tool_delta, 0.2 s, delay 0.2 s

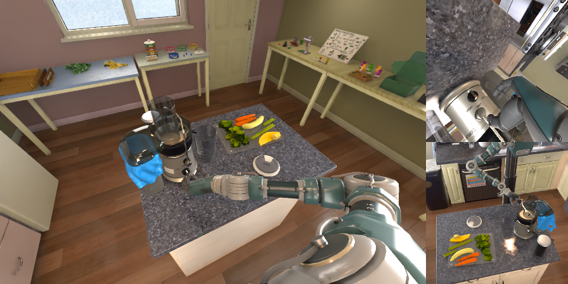R -82 585 396, -46 24 85, -76 39 -52, 44, tips 14 17 124, 24 76 125, 6 76 125, -10 40 66, -21 39 60. Base. Head -28 45. Camera 724, 0 71 71, 100 0 0

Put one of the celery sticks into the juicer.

R501498499500500500501t500499500i500500500m500500500r500500500l499500500 B495460521
